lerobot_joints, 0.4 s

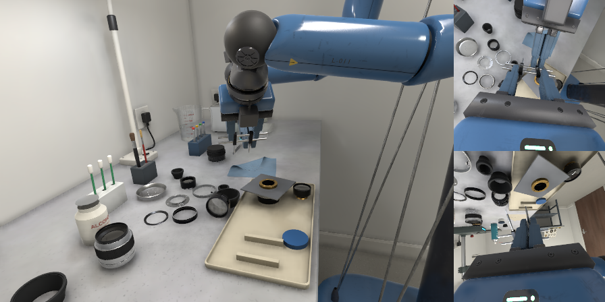R joints 2 4 85 50 -90 -92, 458 -55 145, 1 77 -64, -100 0 0, 7. L joints -12 8 91 39 -89 105, 477 -13 181, 0 -64 -77, -100 1 0, 43. Torso joints 831. Base. Camera 544 517 330, -5 -94 -33, -99 8 -7
{"right_j1.pos": 1.6, "right_j2.pos": 3.7, "right_j3.pos": 84.7, "right_j4.pos": 49.9, "right_j5.pos": -89.8, "right_j6.pos": -92.3, "right_grip.pos": 8, "left_j1.pos": -12.3, "left_j2.pos": 8.0, "left_j3.pos": 90.8, "left_j4.pos": 38.8, "left_j5.pos": -89.3, "left_j6.pos": 104.7, "left_grip.pos": 46, "t1.pos": 830.7, "forward.pos": 0.0, "left.pos": 0.0, "turn_left.pos": 0.0}

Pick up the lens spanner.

{"right_j1.pos": 1.5, "right_j2.pos": 3.7, "right_j3.pos": 84.7, "right_j4.pos": 50.0, "right_j5.pos": -89.8, "right_j6.pos": -92.4, "right_grip.pos": 20, "left_j1.pos": -12.3, "left_j2.pos": 8.0, "left_j3.pos": 90.7, "left_j4.pos": 38.9, "left_j5.pos": -89.2, "left_j6.pos": 104.8, "left_grip.pos": 34, "t1.pos": 830.7, "forward.pos": 0.0, "left.pos": 0.0, "turn_left.pos": 0.0}
